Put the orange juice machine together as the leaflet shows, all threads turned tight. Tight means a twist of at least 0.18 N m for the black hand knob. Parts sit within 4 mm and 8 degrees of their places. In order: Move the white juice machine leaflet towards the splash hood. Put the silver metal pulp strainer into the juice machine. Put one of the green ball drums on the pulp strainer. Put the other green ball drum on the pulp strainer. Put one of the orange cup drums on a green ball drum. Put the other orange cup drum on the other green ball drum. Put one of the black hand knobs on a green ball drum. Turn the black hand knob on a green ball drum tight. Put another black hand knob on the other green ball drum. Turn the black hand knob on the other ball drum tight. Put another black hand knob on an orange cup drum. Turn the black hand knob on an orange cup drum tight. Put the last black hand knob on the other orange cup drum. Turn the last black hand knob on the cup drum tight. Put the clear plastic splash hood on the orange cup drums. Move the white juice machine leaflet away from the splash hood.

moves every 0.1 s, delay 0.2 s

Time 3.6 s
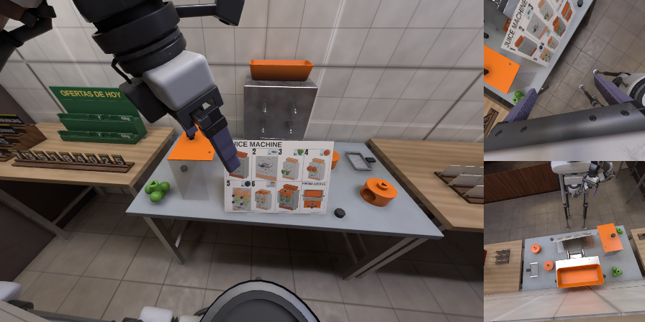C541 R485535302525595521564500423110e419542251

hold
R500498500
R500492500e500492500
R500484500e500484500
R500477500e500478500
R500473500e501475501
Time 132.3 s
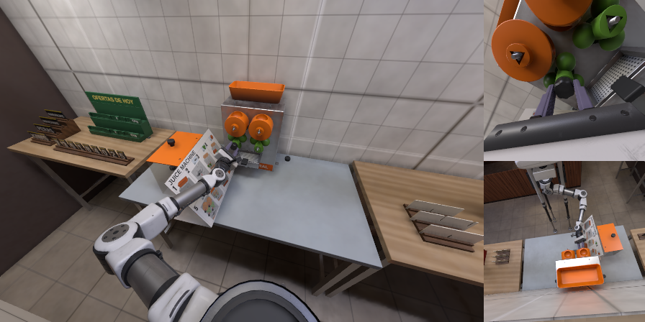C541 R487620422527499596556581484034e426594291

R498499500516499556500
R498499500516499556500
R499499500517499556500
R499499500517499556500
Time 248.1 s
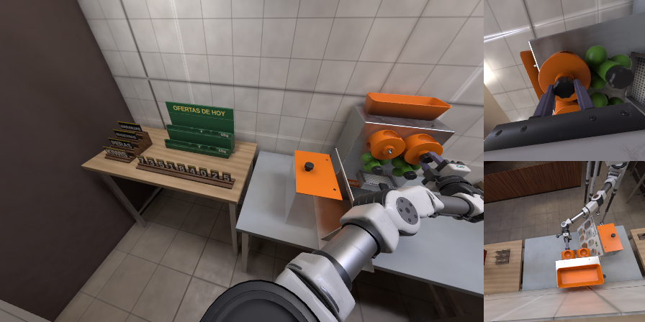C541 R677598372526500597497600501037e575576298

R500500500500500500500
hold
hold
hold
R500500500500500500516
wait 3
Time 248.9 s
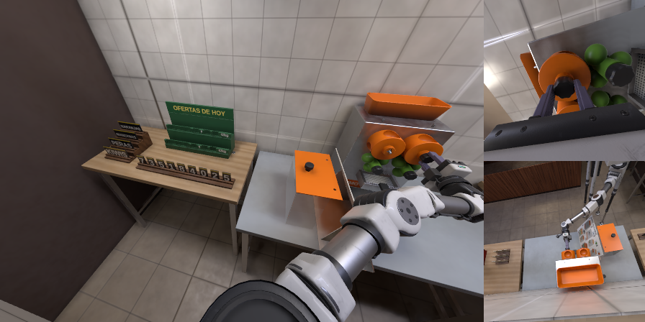C541 R677598371526500597497600501037e576576298

R500500500
hold
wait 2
R499501500495499481500
R498503500489499461500
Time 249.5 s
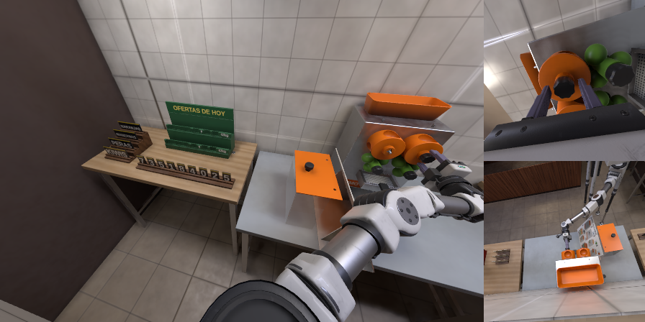C541 R677598371526500597496600501053e576576298

R499503500486500450500
R500501500487500449500
R500500500487500449500
R500500500486500449500
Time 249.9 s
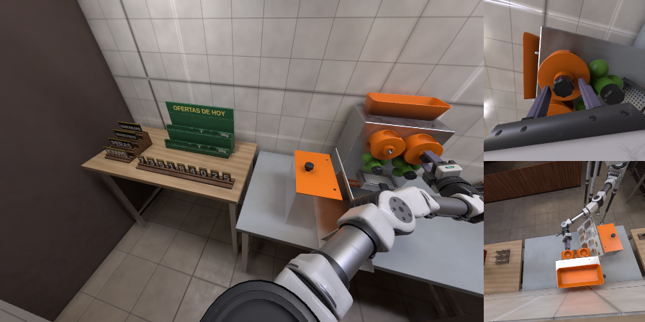C541 R677599371525500597555582485053e575580299

R500500501486500449500e499504501
R500500500487500452475
R501499499491500466500
R500500500495500482500
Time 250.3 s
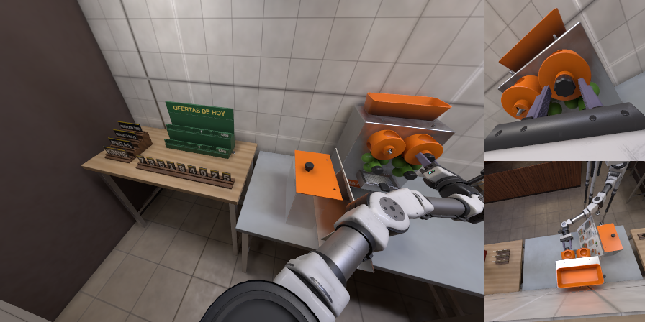C541 R677599371525500597592530476053e574582299

R500500500499500493500
hold
hold
hold
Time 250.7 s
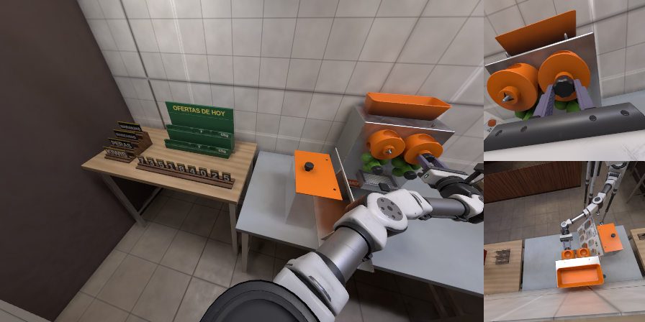C541 R677599371526500597596505474037e574583299

hold
R498500501505500517500
R498500501509500533500
R498501501511500541500
R498501501511499540500
R498501501510499536500
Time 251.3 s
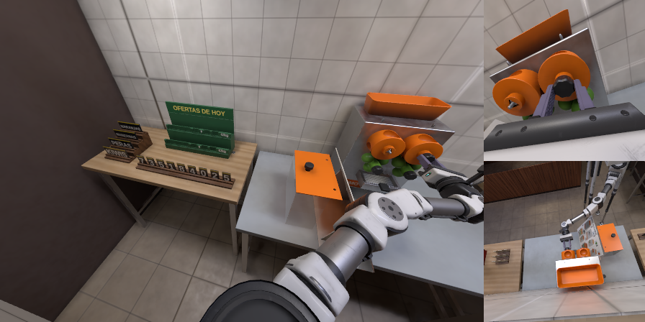C541 R677599371526500597591533475037e574582300

R498500501508500531500
R499500501505500519500
hold
hold
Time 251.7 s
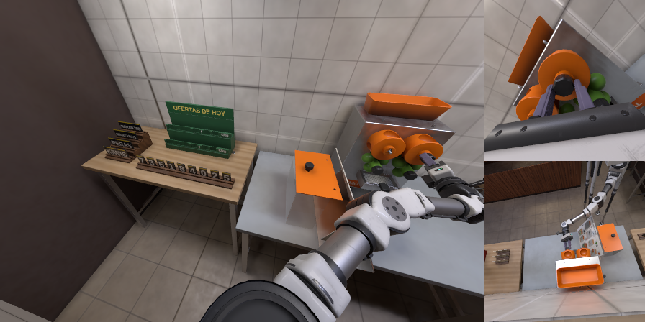C541 R677599371526500597566573482036e574580300

R500500500502500510500
R500500500505500520500e503493498
R500500500507500524490
R501500500507500523500
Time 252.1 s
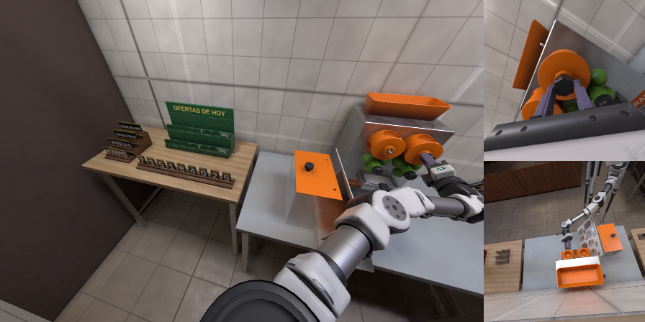C541 R676599372526500597557581485035e574579300

R501500500504500516500
hold
hold
hold
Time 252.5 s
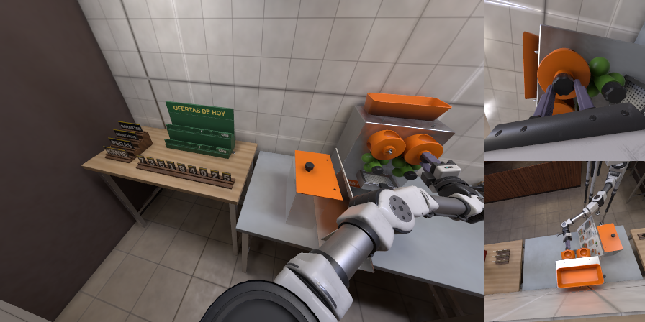C541 R676599372525500597536593491036e575578299

hold
hold
R502500498501501502532
R502500496
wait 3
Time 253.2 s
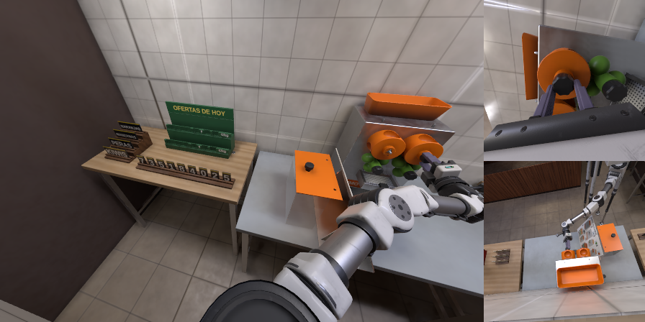C541 R676599372525500597535593491036e574578299

R500500500500500500500
hold
hold
hold
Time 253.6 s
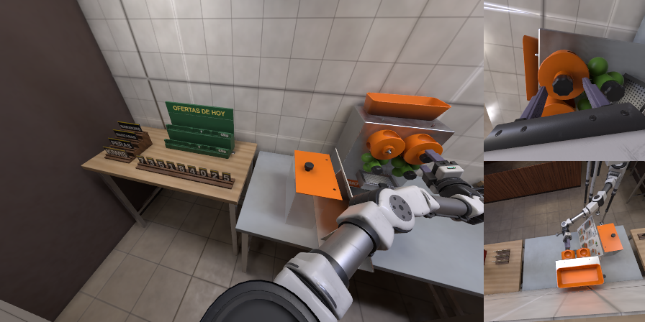C541 R676599371526500597534594491068e574577299

R498500492
R495500483
R489499473498500497503
R482497469496499492500
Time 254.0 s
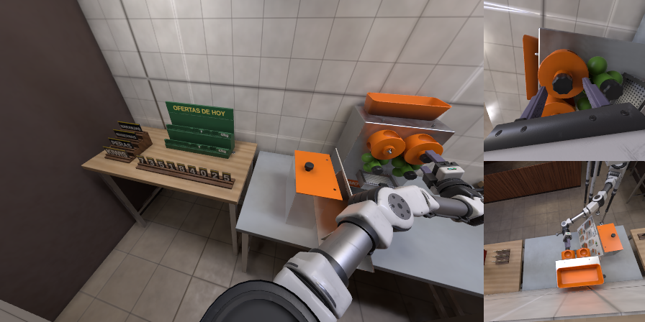C541 R676599369526500597534594491068e574577300

R474493476492499485500
R468490489488498478500
R465489498485497475500
R466489499485496474500e468489525
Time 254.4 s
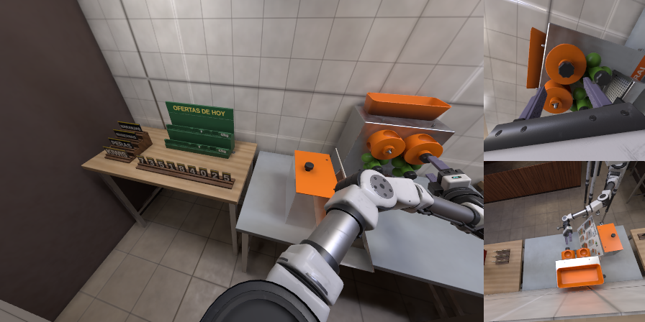C541 R666596358526505597552584482071e564570311

R466490499484495475500e469494523
R467492499484494475500e469499521
R467494501483494476500
R467495501483493476500
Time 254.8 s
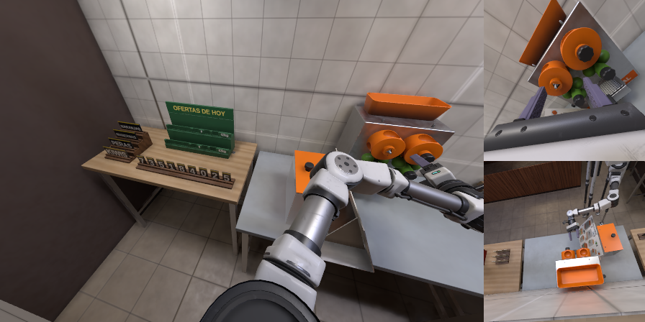C541 R654593357524516596575559471071e554567319

R467496501482491477500
R468497500482490478500
R469499500483490478500
R469499501483489479500
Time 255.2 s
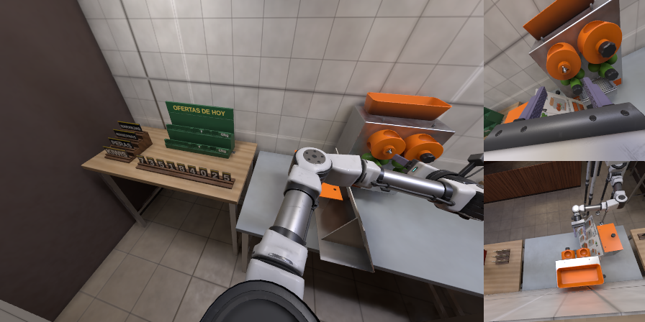C541 R638590357522534592594518471071e539571328

R469501501482488480500
R469501501482487481500
R469503501482485481500
R469503502482484482500
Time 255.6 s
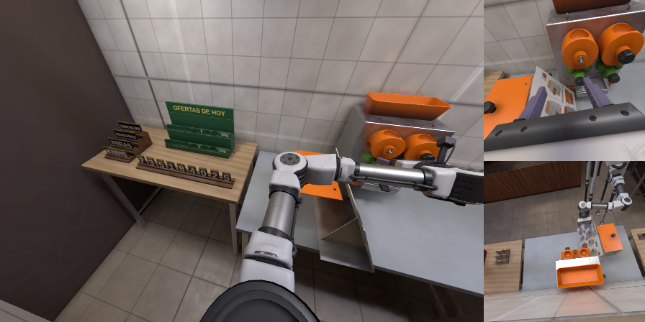C541 R626590357519550585598484487071e529579331

R470504502482484483500e484517503
R470505502482483484500e482503504
R470506501483482485500e476489506
R470506501483481486500e473485506
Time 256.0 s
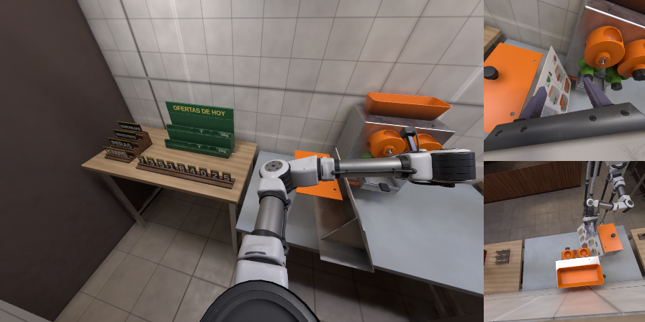C541 R613592358515566573590460517071e522585333

R470507502482480488500e473481505
R471508502482479489500e473480504
R471509502483478490500
R471509502483478490500e472478501
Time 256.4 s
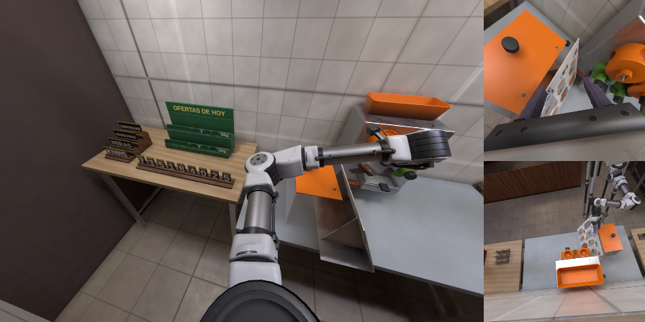C541 R602594358511578561575453547071e513580335

R471512502483477491500e468470500
R470510503483476493500e470468498
R471511501483477494500e475478497
R473511502484477495500e476481496
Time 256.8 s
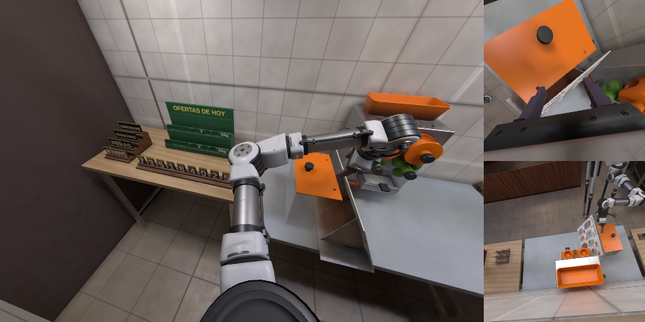C541 R589600359505591541544461581071e499570335

R477509502487481496500e480485496
R484506502490486497500e488495498
R492503501494492498500e493499499
Re498501500
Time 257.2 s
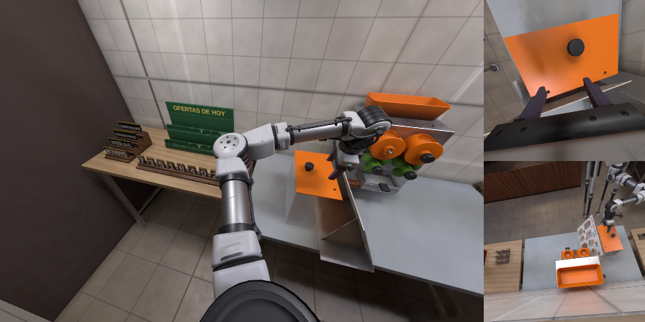C541 R579603360502597524518476595071e491564334

hold
hold
R500500500 B503499500
B512498500
